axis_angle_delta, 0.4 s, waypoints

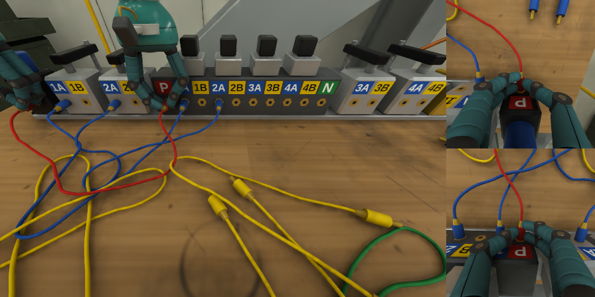R 487 116 56, -5 0 -100, -8 100 0, 5, tips 0 -11 144, 12 10 145, -12 12 146. L 486 399 59, -3 1 -100, 3 100 0, 4, tips 0 11 144, 12 -7 146, -12 -12 146. Base. Head 0 43. Camera 191 0 203, 73 0 -68, 0 -100 0

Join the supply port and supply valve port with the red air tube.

right position: 0.1 0.0 0.0; gripper: 1.4; thumb: 0.0 -0.5 0.0; index: 0.0 0.5 0.1; middle: 0.0 0.5 0.0
left position: 0.1 0.0 -0.1; gripper: 1.3; thumb: 0.0 0.5 0.0; index: 0.0 -0.5 0.0; middle: 0.0 -0.6 0.0
base: 0.0 0.0 0.0
head: 0.1 -0.1
